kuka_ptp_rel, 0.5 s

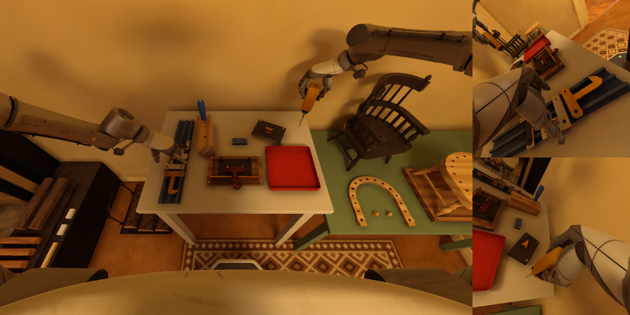R joints 81 63 -87 81 123 -45 -44, 739 -290 223, 4 -2 -100, 43 90 0, 36, tips 14 23 134, 25 75 136, 7 75 136, -11 75 131. L joints 78 64 -127 93 -7 29 59, 542 260 56, 0 -1 -100, 0 100 -1, 71, tips 9 10 133, 17 -107 136, 6 -47 84, -11 -43 71. Torso joints 843. Base. Head 0 55. Camera 130 0 680, 57 0 -82, 0 -100 0

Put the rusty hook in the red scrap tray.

R: PTP_REL {A1 -0.04, A2 -0.06, A3 0.04, A4 -0.13, A5 0.05, A6 -0.06, A7 -0.08}
R: GRIP(20.7)
L: PTP_REL {A1 3.43, A2 -0.18, A3 -1.01, A4 3.49, A5 -0.77, A6 -2.20, A7 3.77}
L: GRIP(51.9)
L: SET_thumb({thumb_x 2.2, thumb_y -15.2, thumb_z 1.1})
L: SET_index({index_x -0.5, index_y 16.2, index_z 1.8})
